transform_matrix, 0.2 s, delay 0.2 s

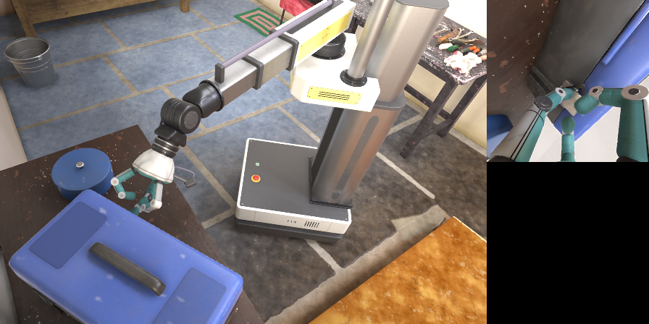R 504 762 123, 30 74 -60, 23 55 80, 10, tips 0 1 147, 16 9 109, -16 9 108. Camera 264 1164 823, 1 -65 -76, -99 -12 9
matrix: -0.925 0.230 0.302 0.504 0.380 0.552 0.742 0.762 0.004 0.801 -0.598 0.123; gripper: 0.010; thumb: 0.000 0.001 0.147; index: 0.016 0.009 0.109; middle: -0.016 0.009 0.108

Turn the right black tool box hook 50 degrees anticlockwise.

matrix: -0.925 0.230 0.301 0.503 0.379 0.560 0.736 0.763 0.001 0.795 -0.606 0.122; thumb: 0.000 -0.002 0.148; index: 0.016 0.010 0.109; middle: -0.016 0.010 0.108
